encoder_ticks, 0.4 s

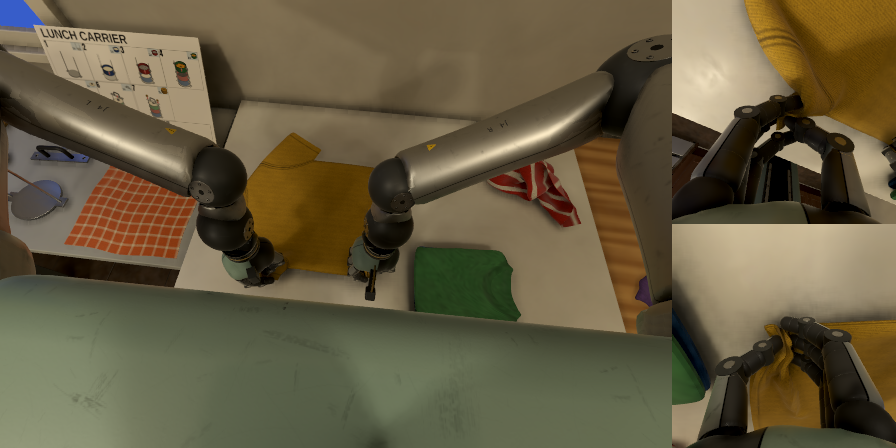R joints 87 15 -119 122 -63 -18 104, 319 -47 837, -1 4 -100, 2 100 4, 3, tips 0 -9 142, 23 5 144, 0 12 146, -23 8 144. L joints 89 40 -121 141 -70 -23 -56, 278 182 874, -2 0 -100, 45 -89 -1, 0, tips 0 9 141, 23 12 140, 0 -7 149, -23 14 139. Torso joints 785. Base. Head 6 64. Camera 116 7 1490, 43 4 -90, 10 -100 0
3037,2218,690,3438,1331,1841,3235,3,0,-9,142,23,5,144,0,12,146,-23,8,144,3065,2500,675,3655,1255,1783,1412,0,0,9,141,23,12,140,0,-7,149,-23,14,139,785,0,0,2048,2112,2779

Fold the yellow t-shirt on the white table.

3038,2220,691,3439,1328,1845,3236,0,0,0,138,23,3,143,0,4,144,-23,5,143,3070,2499,678,3656,1252,1785,1410,0,0,-7,131,23,11,140,0,14,138,-23,15,139,785,0,0,2048,2112,2779
